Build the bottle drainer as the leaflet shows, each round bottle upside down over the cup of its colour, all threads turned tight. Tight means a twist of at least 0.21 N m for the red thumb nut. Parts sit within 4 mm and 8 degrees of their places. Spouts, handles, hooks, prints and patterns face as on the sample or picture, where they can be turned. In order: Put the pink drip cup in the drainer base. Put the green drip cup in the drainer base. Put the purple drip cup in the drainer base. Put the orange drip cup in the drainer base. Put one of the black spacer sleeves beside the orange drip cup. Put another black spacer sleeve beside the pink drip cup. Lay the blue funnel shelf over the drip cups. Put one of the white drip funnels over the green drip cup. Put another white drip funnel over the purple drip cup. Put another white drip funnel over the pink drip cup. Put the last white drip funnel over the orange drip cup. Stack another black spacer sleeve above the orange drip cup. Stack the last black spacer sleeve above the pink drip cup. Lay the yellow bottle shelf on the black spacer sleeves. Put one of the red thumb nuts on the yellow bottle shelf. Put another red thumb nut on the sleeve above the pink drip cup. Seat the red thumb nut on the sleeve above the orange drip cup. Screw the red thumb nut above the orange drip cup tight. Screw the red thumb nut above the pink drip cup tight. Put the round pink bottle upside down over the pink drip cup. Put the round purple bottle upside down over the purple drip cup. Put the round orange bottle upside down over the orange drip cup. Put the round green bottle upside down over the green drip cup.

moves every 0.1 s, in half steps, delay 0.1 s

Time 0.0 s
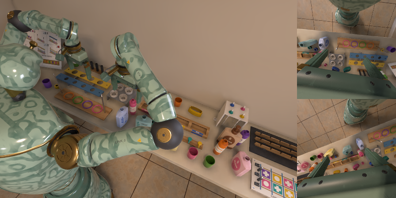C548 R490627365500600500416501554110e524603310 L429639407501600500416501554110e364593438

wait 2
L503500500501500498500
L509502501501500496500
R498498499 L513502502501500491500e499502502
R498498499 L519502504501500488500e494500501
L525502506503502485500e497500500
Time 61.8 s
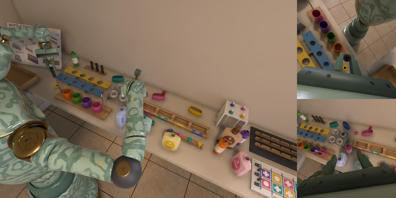C548 R494656398493577564599500510061e497629291 L367672449513589456406496466019e290629456

L497532498502500494500
L496556499
L496580499501500498500
L498592499
L498594499
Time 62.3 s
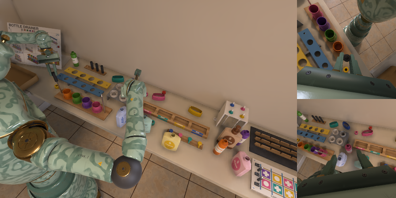C548 R494656398493577564599500510061e497629291 L366684449515589456406499466019e288633455

L498592499e513518506
L498584499e514512508
L497564500
L497540500
L498518499
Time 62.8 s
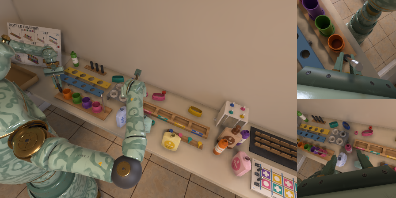C548 R494657398493577564599500510061e497629291 L367707449516589456406500466019e291638457

hold
hold
L497500500502500501513
hold
L498500499500500500500
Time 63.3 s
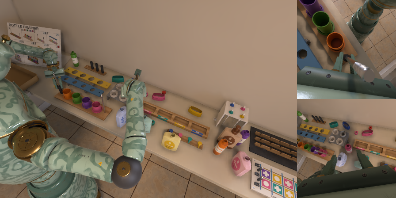C548 R494656398493577564599500510061e497629291 L366710449515589457406500466032e291638457

hold
hold
hold
L500484500
L500464500
L500434500
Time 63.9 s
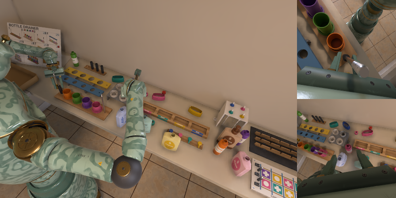C548 R494656398493577564599500510061e497629291 L366707449516589457406500466032e291638457

L500408500
L500386500
L501376498
L507380507499494502500
L512396521500486503504
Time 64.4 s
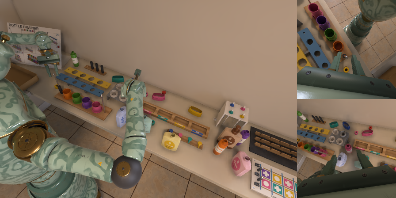C548 R494656398493577564599500510061e497629291 L366680449516589458406500465032e288633455

L523434543502474504500
L534474563504462505500e524484512
L542512582504452505500e528492515
L547536592507444505500e533498516
L549548596508442506500
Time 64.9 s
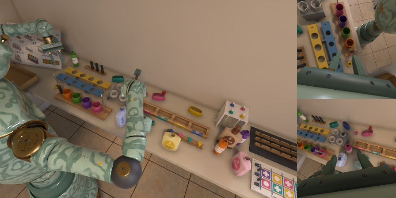C548 R494657398494577564599500510061e497629291 L375671465525591467423498436036e293628457

L548550598508442506500
L548552598508440503500
L548550598506440499500
L550550599503440495500
L550550599503440492500
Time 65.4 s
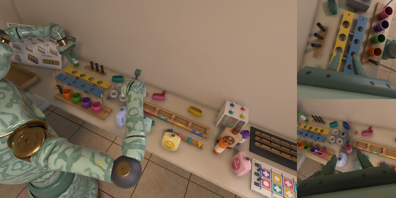C548 R494656398494577564599500510061e497629291 L388684492535593487468499405036e305631463

L548550598503440492500
L546548597504442491500
L543544592503446490500
L536538580501452491500
L527528559502464494500
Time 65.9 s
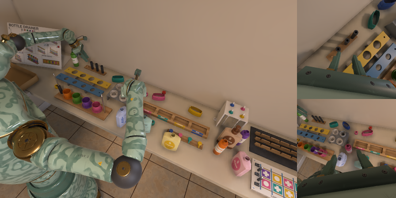C548 R494656398494577564599500510061e497629291 L401696518543590507520498402036e321638466

L517518534502478497500
L507508517504490498500
L501504506503496500500
hold
hold
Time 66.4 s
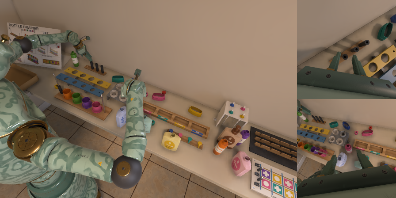C548 R494656398493577564599500510061e497629291 L404700525543589514534499406036e329642466

hold
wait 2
L498508499
L498520499
L500536500
L500548500
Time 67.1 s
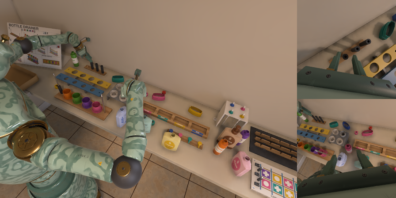C548 R494656398493577564599500510061e497629291 L404703525543589514534499406036e329643466

L500544500
L500528500
L498512499
L498502499
hold
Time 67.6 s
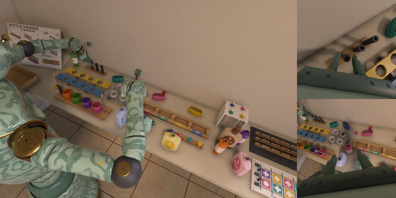C548 R494656398493577564599500510061e497629291 L404711525543589515534499406036e331648466

L500498500500500500477
hold
hold
hold
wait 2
L498484499
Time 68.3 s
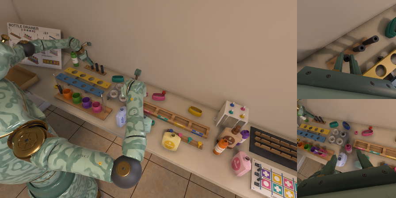C548 R494656398493577564599500510061e497629291 L404711525543589514534499406019e331648466

L498466499
L501438496e488462504
L505416489500498500500e482450504
L512418466499488502500
L523430440498480503500
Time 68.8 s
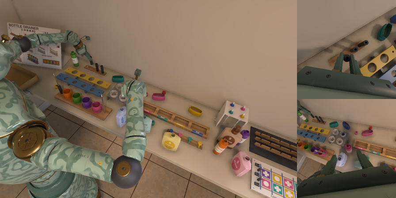C548 R494657398493577564599500510061e497629291 L404697523543589516536499407019e328640466

L534444414498472503500
L540456396496466502500
L542460390496464502500
L544460389495464504500
L544462389497462505500
